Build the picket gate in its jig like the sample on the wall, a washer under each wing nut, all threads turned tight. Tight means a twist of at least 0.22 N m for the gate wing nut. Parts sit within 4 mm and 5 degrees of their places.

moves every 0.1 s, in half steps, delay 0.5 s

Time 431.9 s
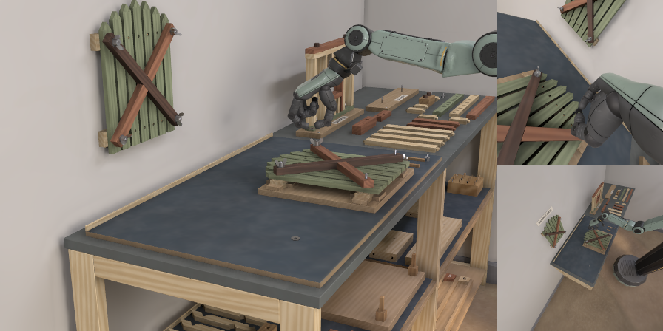C517 R538614690500600500401500514003t522540629i524571631m508553578r486551570e640559643

R529510433t501505498i501495498m500501500
R534516421m500501499r500500499
R538518412t501506497i501494497r500501498
R542520403t501507497m500500498
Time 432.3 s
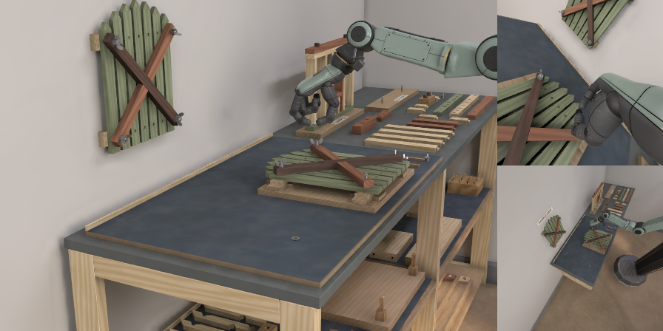C517 R539610686500600500401500514003t522540629i524571631m508553578r486551570e641560641

R544522396t501508496i501493496
R545522398i501493497
R540522405i501492497
R535520417
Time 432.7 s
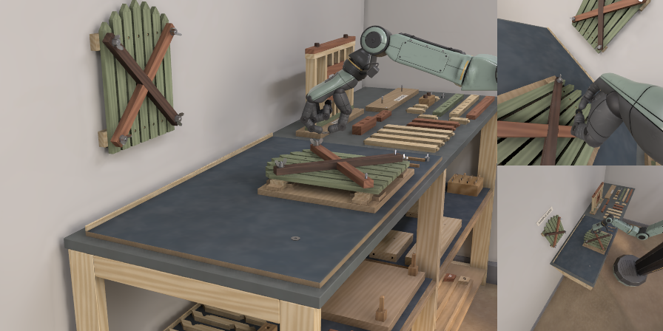C517 R546613671500600501401500514003t523540629i525571631m508554577r486551569e650568632

R532516428
R527516442
R521518452
R515518468
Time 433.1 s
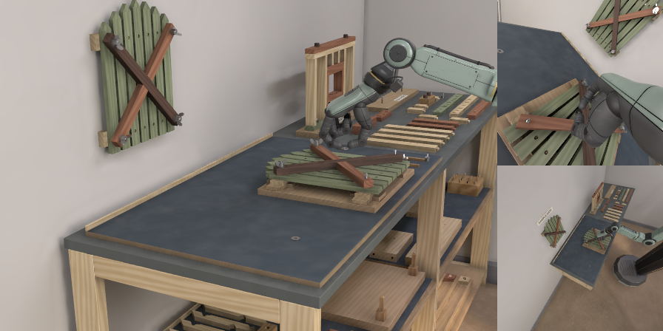C517 R556617648500600501401500514003t523540629i525571631m508554576r486552568e664575619

R507516480
R504512491
hold
hold
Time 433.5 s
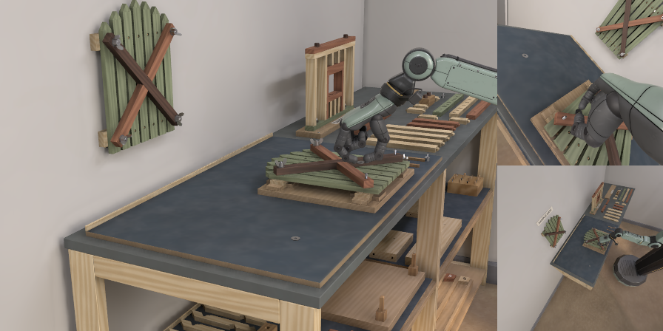C517 R562621634500600501401500514003t523540629i524571632m508554576r486552568e674578613

hold
R500502502
R500506502
R500506502
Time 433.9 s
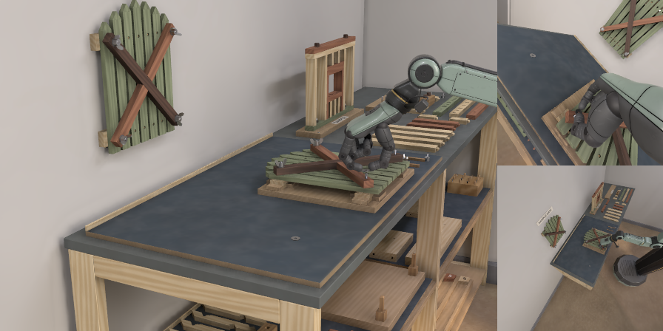C517 R564624630500600500401500514003t523540629i524571632m508554576r486552568e678579611

R500504500
R500502500
R498502500
R500502500
R501500498
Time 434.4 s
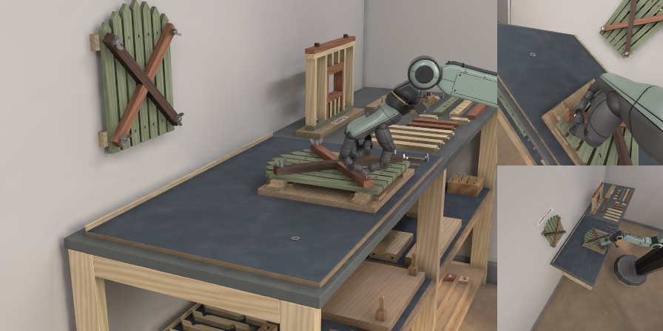C517 R564625630500600500401500514003t523540629i524571632m508554576r486552568e678579611

R502500500
R502500501
R500500502
R499502502
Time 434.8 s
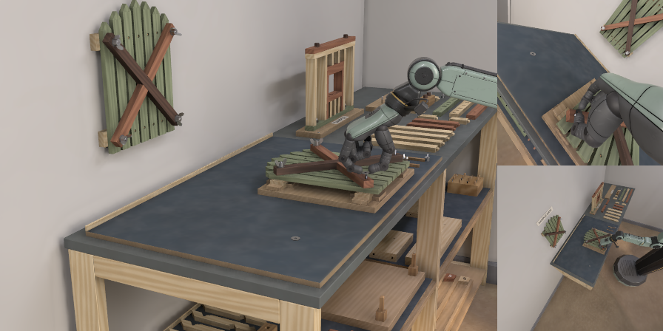C517 R564625630500600500401500514003t523540629i524571632m508554576r486552568e678579611

R498504500
R500504498
hold
R500502500
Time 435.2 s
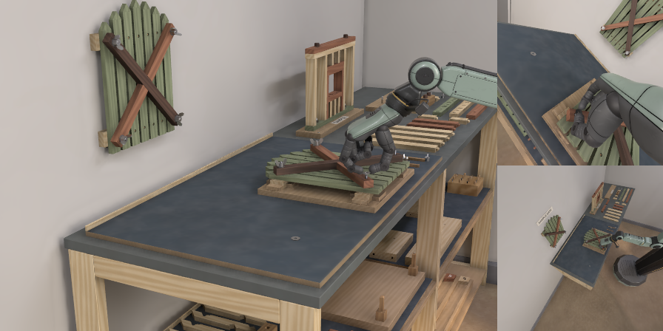C517 R564625630500600500401500514003t523540629i524571632m508554576r486552568e678579611

hold
hold
R500504500
R500508500
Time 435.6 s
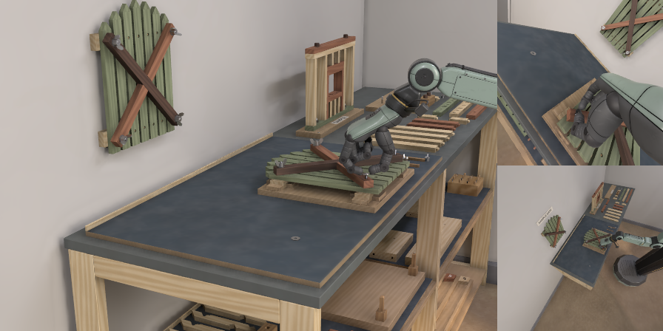C517 R564626630500600500401500514003t523540629i524571632m508554576r486552568e678579611

R500510500t500508497i501492495
R500510500
R500506500
R500502500
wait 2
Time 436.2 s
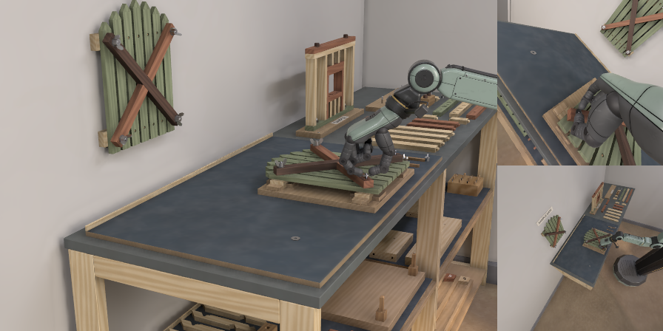C517 R564627630500600500401500514003t523540629i524571632m508554576r486552568e678579611

Rt501504498i501496498
Rt501500500i500499500
Rt500499500i500501500
hold
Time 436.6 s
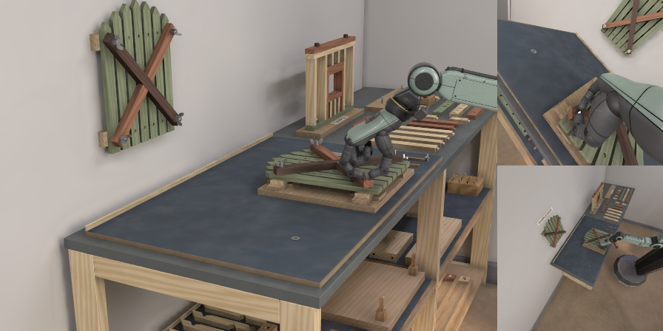C517 R564628630500600500401500514003t522540629i524570631m508554576r486552568e678579611

Rt499498500i499504501
Rt500498500
Rt500495500i499506500m500500501r500500501
Ri499507500m500499506r500498505
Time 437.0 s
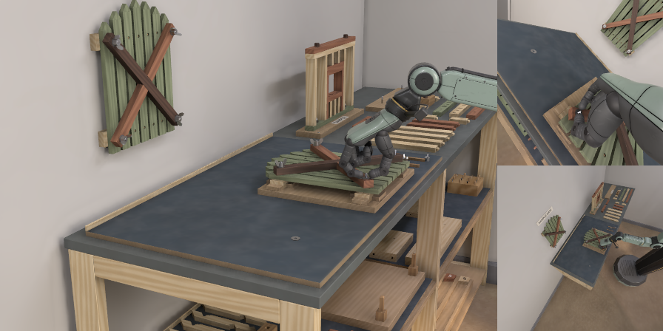C517 R564628630500600500401500514002t523540629i525569630m508554576r486552568e678579611

Rt500497500i499507500m500498509r500497508
Ri500503500m500498509r500497508
Rm500500507r500499506
Ri500499500m500501505r500500504
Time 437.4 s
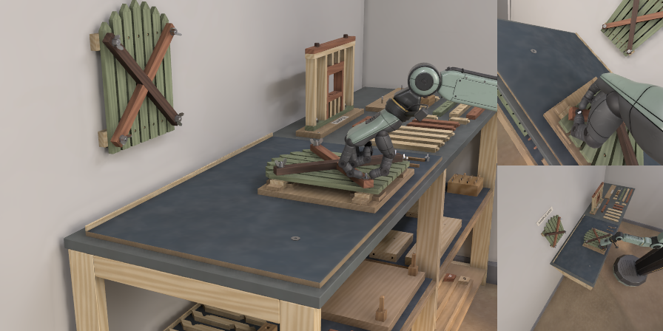C517 R564628630500600500401500514006t522538629i524572631m508554576r486552568e678579611

Rr500500503
Rm500500502
hold
R498492499
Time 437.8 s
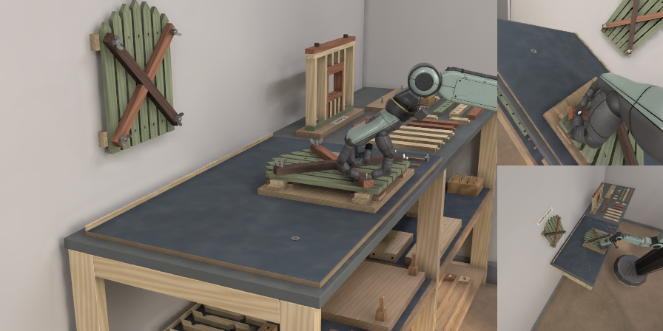C517 R564628630500600500401500514012t522534629i523579631m508552584r486549575e678579611

R497476495
R485472483
R468482465500502500500
R451494444500508500500
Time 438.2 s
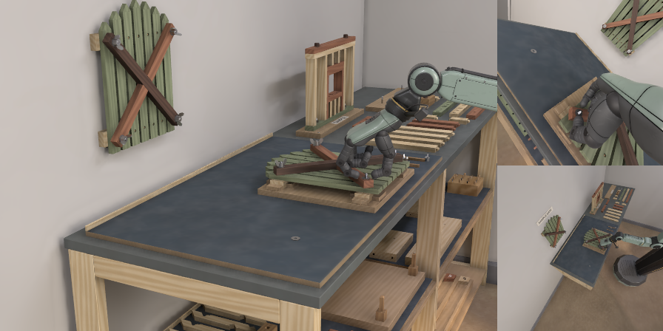C517 R564628630500600500401500514012t522534629i523578631m508552589r486548579e678579611

R439506429500514500500
R429510421500520500500
R425510416500522500500
R425508414500524500500
